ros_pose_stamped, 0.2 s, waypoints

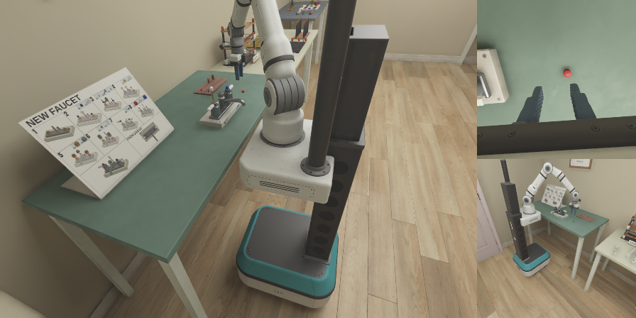R 387 -438 963, 1 -1 -100, -4 -100 0, 39. Base. Camera -87 745 1457, 31 -70 -64, -93 -35 -8
pose: {position: {x: 0.3873, y: -0.4378, z: 0.9626}, orientation: {x: 1.000, y: -0.022, z: 0.004, w: 0.002}}
gripper: {position: 0.0388}
base: {forward: 0.0000, left: 0.0000, turn_left: 0.000}

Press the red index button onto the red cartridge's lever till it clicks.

pose: {position: {x: 0.3831, y: -0.4574, z: 0.9218}, orientation: {x: 1.000, y: -0.022, z: 0.004, w: 0.005}}
